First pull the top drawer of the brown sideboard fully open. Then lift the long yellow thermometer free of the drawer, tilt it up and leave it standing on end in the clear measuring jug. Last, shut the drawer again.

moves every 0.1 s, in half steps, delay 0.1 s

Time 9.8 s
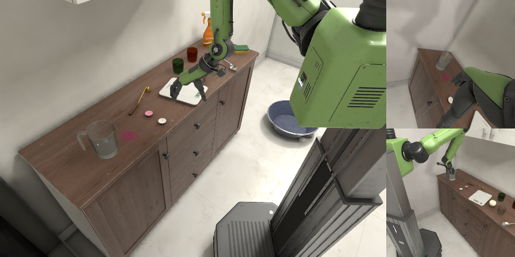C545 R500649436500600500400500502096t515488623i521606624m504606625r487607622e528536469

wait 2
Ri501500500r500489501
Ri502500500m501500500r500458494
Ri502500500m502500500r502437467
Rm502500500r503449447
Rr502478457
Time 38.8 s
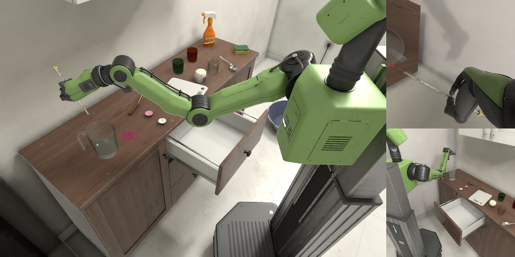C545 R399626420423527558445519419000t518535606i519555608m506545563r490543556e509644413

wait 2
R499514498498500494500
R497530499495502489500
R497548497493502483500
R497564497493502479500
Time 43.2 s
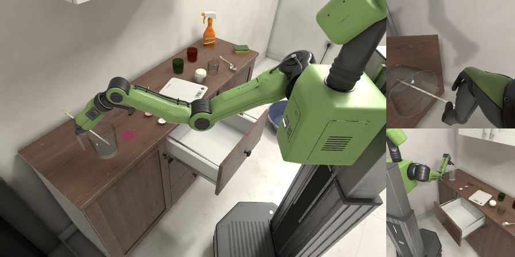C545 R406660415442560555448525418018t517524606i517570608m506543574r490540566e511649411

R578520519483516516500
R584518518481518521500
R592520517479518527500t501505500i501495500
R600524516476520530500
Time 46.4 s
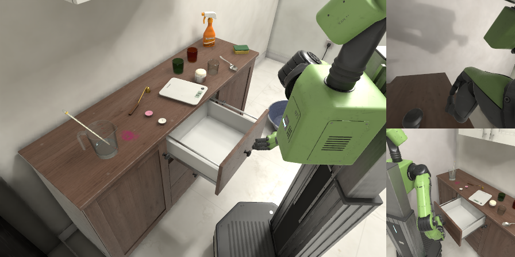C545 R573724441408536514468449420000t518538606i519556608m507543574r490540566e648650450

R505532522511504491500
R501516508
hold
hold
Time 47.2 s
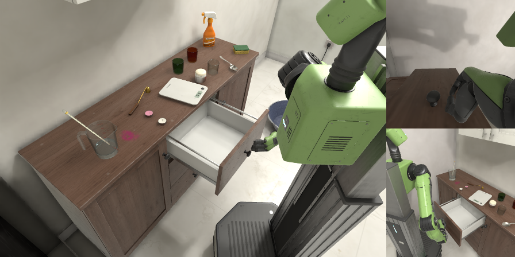C545 R575732446411541519463458417000t518538606i519556608m507543574r490540566e646652451

R477498518498494494500
R472500521499492494500
R468500522501492491500
R464500527505490491500
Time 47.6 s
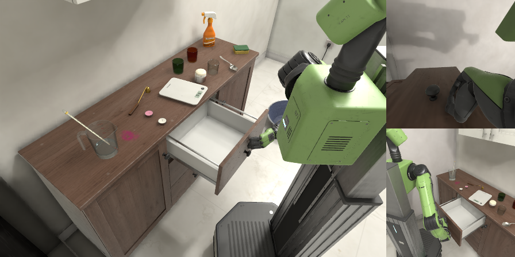C545 R570732450412546514465458416000t518538606i519556608m507543574r490540566e644651456

R453500533509488490500t499499501
R444500542510488489500
R435498547510488489500
R431498552509492492500t498499501
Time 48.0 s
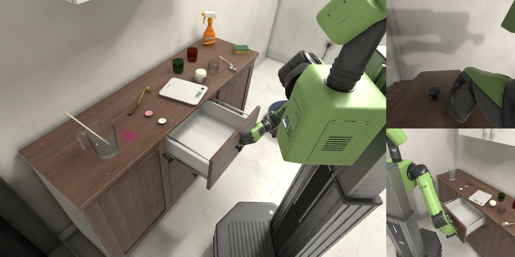C545 R560732458415552509470466411000t519538606i519556608m507543574r490540566e637649466

R429498552507496495500
R430500554505502496500t497500500
R432500553504506498500
R431500552504508500500
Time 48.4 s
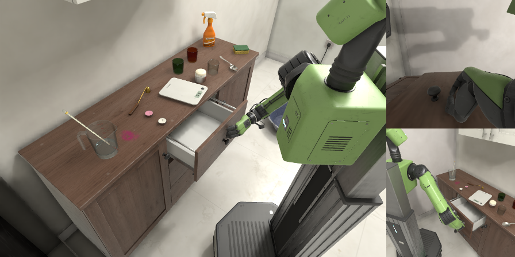C545 R545732469417555510470471409000t518538607i519556608m507543574r490540566e627649475

R431500552505510502500
R431500552503512503500
R433500551503516503500t499499500
R433500551503516503500
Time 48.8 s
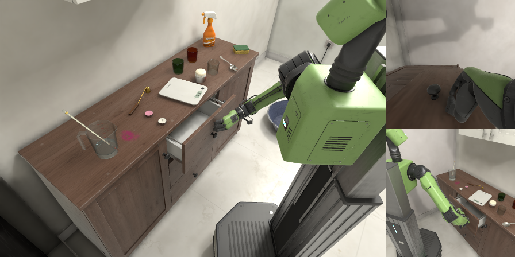C545 R530732480417553518463473411000t517538606i519556608m507543574r490540566e619653477

R433500551504518505500
R436500549504518505500
R445502543507516506500t499498501
R454502535509514507500
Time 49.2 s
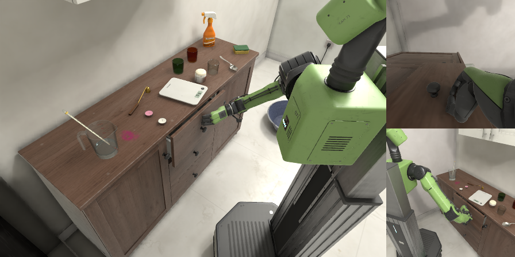C545 R516731492419550530453474416000t517538606i519556608m507543574r490540566e610659476

R466502523511510504500t500498501
R478500516511506504500
R485500511511504504500t501500500
R487500510511502504500
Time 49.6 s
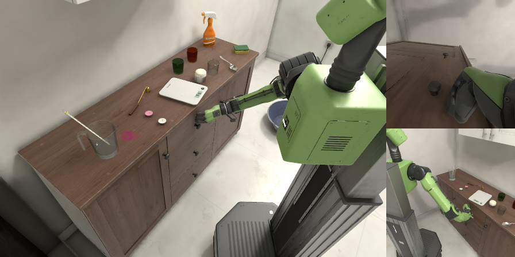C545 R509731497419544539449478417000t517537606i519556608m507543574r490540566e605663475

R486498508511502504500
R486498508508500503500
R486498508505500502500
R488496507t499499501i500497499r500500499
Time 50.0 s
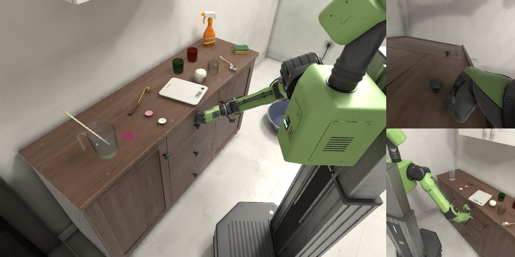C545 R509732498418539542448482416000t518540603i519556607m507543574r490540566e604665473

R487494506500500500500t500502500i501494498m500500497r500500497
Rt500505499i501492497
R489494505t500504500r500500498
R496494500495498498500t499497503i499503501
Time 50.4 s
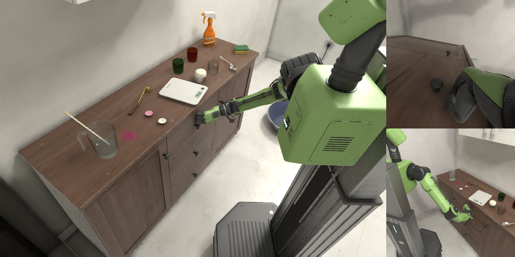C545 R509732498418539543448483417000t518541602i519552605m507543571r490540563e604665473

R506494493489496496500t498485507i498517503m499500502r500500502
R520494481484492494500t496476506i497523504r500500503
R538494471481490491500t497477505i497522502m500500502
R559494455483484490500t499485502m500500502
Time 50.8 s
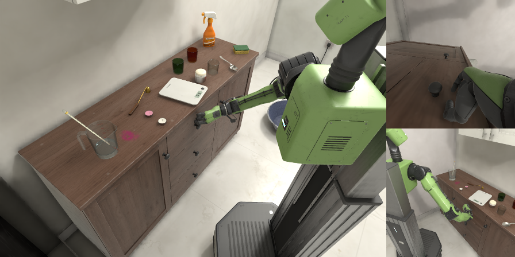C545 R511732495419545537450477417018t516524608i517570609m506543573r490540565e605663474

R577498445488480492500t500494500
R577500445493480494500
R567498449496482495500
R548496460498486496500
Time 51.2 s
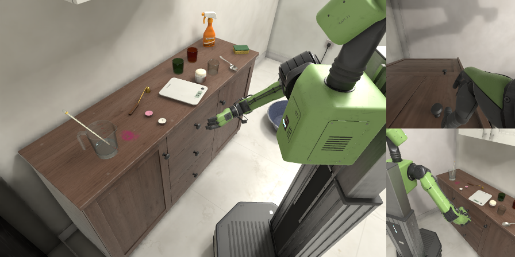C545 R526732484418552522460473412032t515514609i516579609m506543575r490540566e614656476

R532496473499492498500
R516498487
hold
R500498500
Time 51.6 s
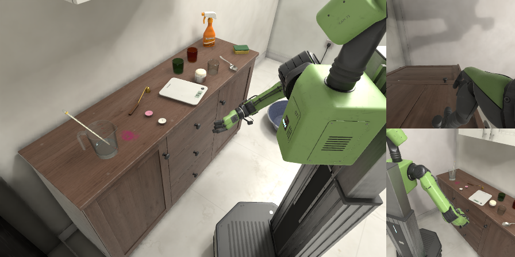C545 R532732479417554517464473411032t515514609i516579609m506543575r490540566e619653477

R500498500500500500500
hold
hold
hold
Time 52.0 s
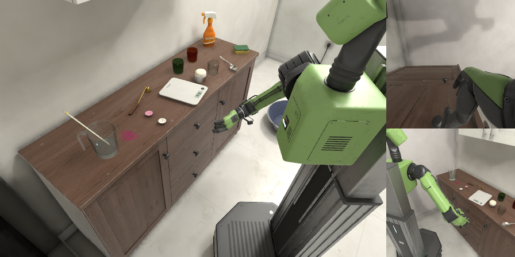C545 R532732479417554517464473411032t515514609i516579609m506543575r490540566e619653477

hold
hold
hold
hold
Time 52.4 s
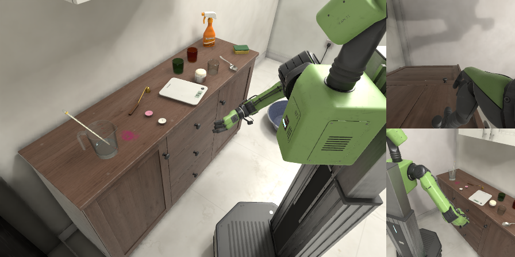C545 R532732479417554517464473411032t515514609i516579609m506543575r490540566e619653477

done
